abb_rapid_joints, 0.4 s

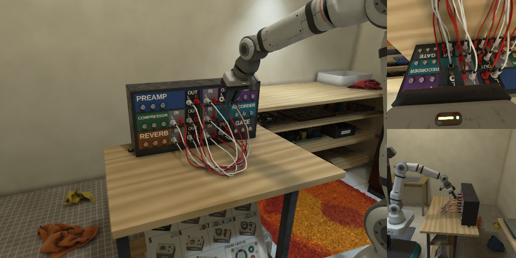R joints -12 8 101 -6 37 11, 653 106 201, 54 5 -84, -8 100 1, 11. Torso joints 300. Base. Camera -156 487 422, 90 -27 -35, -29 -96 -1
MoveAbsJ [-12.1,7.7,101.0,-6.4,37.4,11.2], vmax, fine, tool0;
g_MoveTo 11.2;
Set_torso [299.9];
Set_base [0.0,0.0,0.0];

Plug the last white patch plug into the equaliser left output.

MoveAbsJ [-12.0,8.6,99.9,-6.6,38.1,10.9], vmax, fine, tool0;
g_MoveTo 0.0;
Set_base [0.1,0.0,0.0];
